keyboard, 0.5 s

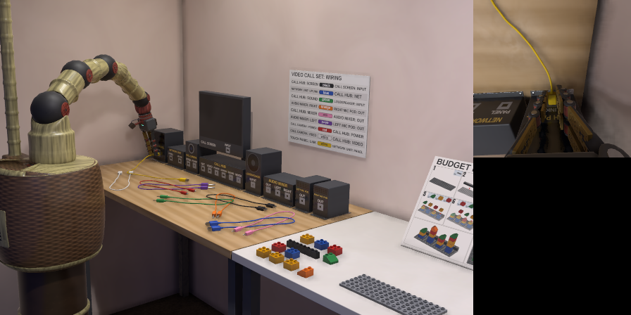R -410 597 2858, 18 97 15, -61 -1 79, 18. Base. Camera 1451, 0 21 98, 100 0 0

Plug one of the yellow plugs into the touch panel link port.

> z14
